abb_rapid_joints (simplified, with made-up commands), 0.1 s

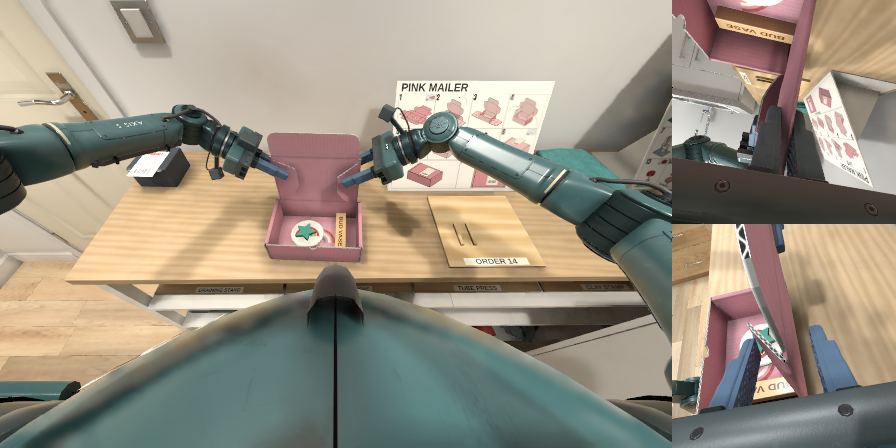R joints 64 34 -71 79 118 -53 -64, 540 -29 990, 4 85 -53, 100 -5 1, 44. L joints 84 39 -105 66 -24 61 -95, 550 122 988, -6 -84 -54, 100 -7 0, 7. Torso joints 452. Base. Head 0 53. Camera 104 0 1372, 60 0 -80, 0 -100 0
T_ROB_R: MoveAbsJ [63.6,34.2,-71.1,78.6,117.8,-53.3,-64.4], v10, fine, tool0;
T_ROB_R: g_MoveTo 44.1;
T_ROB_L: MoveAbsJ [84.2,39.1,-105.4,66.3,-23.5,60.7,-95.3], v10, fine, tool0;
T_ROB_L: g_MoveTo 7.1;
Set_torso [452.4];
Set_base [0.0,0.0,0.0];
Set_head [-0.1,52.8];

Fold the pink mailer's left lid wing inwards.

T_ROB_R: MoveAbsJ [64.0,34.8,-71.2,79.1,117.5,-53.6,-63.9], v30, fine, tool0;
T_ROB_L: MoveAbsJ [84.3,39.1,-105.4,66.4,-23.5,60.6,-95.2], v10, fine, tool0;
T_ROB_L: g_MoveTo 0.7;
Set_base [-0.1,0.0,0.0];
Set_head [-0.2,52.7];
